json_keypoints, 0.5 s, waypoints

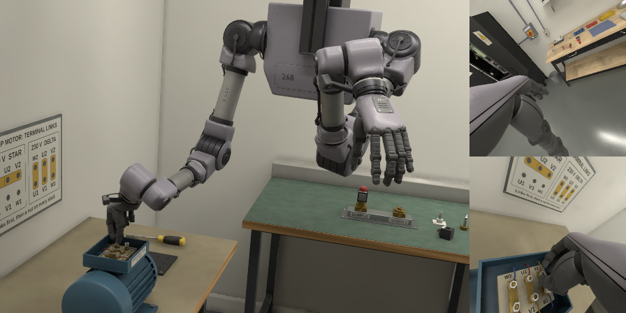R 359 -429 226, 0 0 -100, -58 -81 0, 13, tips 15 32 124, 22 61 125, 5 61 126, -11 40 66, -27 38 59. L 565 263 599, 0 0 -100, -80 -61 0, 96, tips 15 12 123, 26 -105 124, 5 -106 125, -16 -106 122, -40 -102 103. Base. Camera 1638 436 883, -89 -37 -26, -40 91 7
{"right": {"points": [359.4, -429.9, 346.3, 369.2, -415.9, 226.4, 349.7, -443.0, 226.3], "thumb": [15.1, 32.4, 123.9], "index": [21.7, 60.8, 124.8], "middle": [5.0, 60.8, 125.7], "ring": [-11.3, 40.0, 66.0], "little": [-27.1, 37.7, 59.1]}, "left": {"points": [564.5, 262.8, 719.3, 518.5, 227.6, 599.3, 610.8, 297.8, 599.4], "thumb": [15.0, 12.0, 123.1], "index": [25.9, -105.4, 124.4], "middle": [5.0, -106.2, 125.3], "ring": [-16.1, -106.3, 121.7], "little": [-39.7, -102.0, 103.2]}, "base": [0.0, 0.0, 0.000]}

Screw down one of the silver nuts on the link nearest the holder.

{"right": {"points": [356.3, -428.6, 346.2, 349.7, -413.1, 226.2, 362.3, -444.0, 226.1], "thumb": [15.1, 32.9, 123.9], "index": [21.6, 60.9, 124.8], "middle": [5.0, 60.4, 125.3], "ring": [-11.3, 40.0, 66.2], "little": [-27.1, 37.7, 59.2]}, "left": {"points": [564.2, 262.9, 719.0, 518.2, 227.7, 598.9, 610.5, 297.9, 599.0]}, "base": [-0.1, 0.0, 0.000]}
